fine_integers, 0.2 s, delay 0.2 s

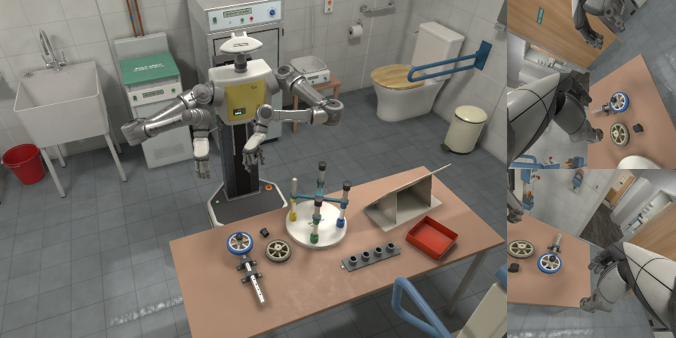R 520 -322 1092, 5 -2 -100, 95 -32 5, 63, tips 12 11 134, 25 90 135, 6 90 135, -11 90 132. L 581 -114 1099, 34 10 -94, -42 90 -6, 41, tips 12 -11 134, 16 -90 135, 7 -47 80, -11 -44 71. Base. Camera 1802 -508 2207, -72 23 -66, 33 94 -3
52022,-32177,109173,25208,18043,432,6261,1217,1124,13360,2522,8998,13523,638,9013,13527,-1128,9031,13171,58067,-11412,109902,-6162,27139,318,4086,1219,-1134,13359,1598,-8991,13545,668,-4688,8012,-1109,-4364,7124,0,0,0

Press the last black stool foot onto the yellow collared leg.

52007,-32197,109172,25202,18040,432,6248,1224,1193,13368,2532,8943,13532,638,9052,13526,-1125,9050,13172,58141,-12632,106906,-3767,26340,737,4075,1246,-1113,13360,1594,-9008,13545,716,-4667,7998,-1116,-4414,7065,-8,-13,-4
